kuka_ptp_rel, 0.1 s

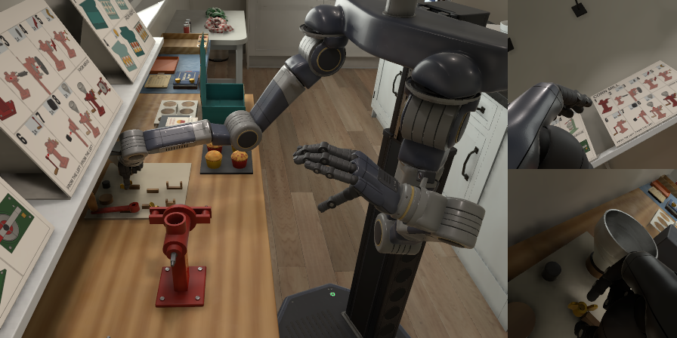R joints 9 49 -9 39 -36 -83 95, 618 -394 44, 9 -10 -99, -5 -99 10, 15, tips 15 25 124, 15 67 125, 7 43 75, -10 40 66, -21 39 60. L joints 31 1 34 130 108 -90 -44, 343 233 382, 71 -58 -40, -34 21 -92, 96, tips 15 12 123, 21 -106 124, 4 -106 125, -13 -107 122, -28 -104 102. Torso joints 608. Base. Camera 670 742 781, -33 -78 -54, -93 37 2

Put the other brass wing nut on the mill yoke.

R: PTP_REL {A1 0.29, A2 0.08, A3 0.00, A4 -1.07, A5 -0.08, A6 1.01, A7 0.38}
